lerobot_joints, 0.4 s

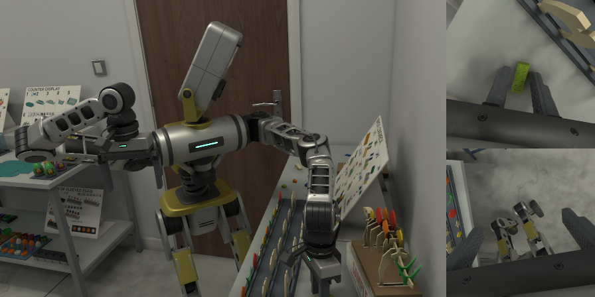R joints 137 59 -100 109 -57 110 -101, 340 -259 298, 0 0 -100, -41 -91 0, 110. L joints 90 7 -103 45 99 -81 116, 588 84 23, 0 0 -100, -98 19 0, 30. Torso joints 321. Base. Camera 1150 -319 651, -88 32 -34, 37 92 -10
{"right_j1.pos": 137.0, "right_j2.pos": 58.5, "right_j3.pos": -100.3, "right_j4.pos": 109.0, "right_j5.pos": -56.5, "right_j6.pos": 110.0, "right_j7.pos": -101.5, "right_grip.pos": 100, "left_j1.pos": 90.4, "left_j2.pos": 7.1, "left_j3.pos": -102.7, "left_j4.pos": 45.0, "left_j5.pos": 99.2, "left_j6.pos": -81.3, "left_j7.pos": 116.2, "left_grip.pos": 27, "t1.pos": 320.8, "forward.pos": 0.0, "left.pos": 0.0, "turn_left.pos": 0.0}

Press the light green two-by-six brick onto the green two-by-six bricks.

{"right_j1.pos": 137.0, "right_j2.pos": 58.5, "right_j3.pos": -100.3, "right_j4.pos": 109.0, "right_j5.pos": -56.5, "right_j6.pos": 110.0, "right_j7.pos": -101.5, "right_grip.pos": 100, "left_j1.pos": 89.6, "left_j2.pos": 7.0, "left_j3.pos": -102.8, "left_j4.pos": 44.7, "left_j5.pos": 98.9, "left_j6.pos": -80.7, "left_j7.pos": 116.2, "left_grip.pos": 0, "t1.pos": 320.8, "forward.pos": 0.1, "left.pos": 0.1, "turn_left.pos": 0.0}
